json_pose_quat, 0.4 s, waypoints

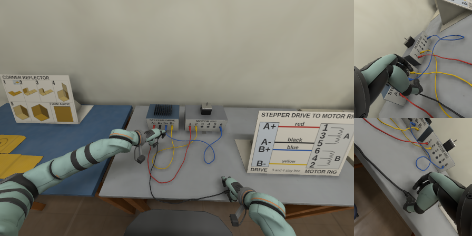R 257 -199 11, 0 0 -100, 97 23 0, 14, tips 15 21 91, 15 58 92, 5 37 62. L 430 97 113, 22 -20 -95, -72 63 -30, 14, tips 14 -21 90, 14 -58 92, 5 -36 62. Base. Camera 103 4 599, 70 3 -71, 4 -100 0
{"right": {"position": [0.257, -0.199, 0.011], "rotation": [0.001, 0.622, 0.783, 0.002], "gripper": 0.014, "thumb": [0.015, 0.021, 0.091], "index": [0.015, 0.058, 0.092], "middle": [0.005, 0.037, 0.062]}, "left": {"position": [0.430, 0.097, 0.113], "rotation": [0.059, -0.410, 0.900, -0.139], "gripper": 0.014, "thumb": [0.014, -0.021, 0.090], "index": [0.014, -0.058, 0.092], "middle": [0.005, -0.036, 0.062]}, "base": [0.000, 0.000, 0.000]}

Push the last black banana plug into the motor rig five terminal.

{"right": {"position": [0.255, -0.197, -0.002], "rotation": [0.001, 0.623, 0.782, 0.002], "thumb": [0.015, 0.022, 0.090]}, "left": {"gripper": 0.013, "index": [0.015, -0.058, 0.091]}}
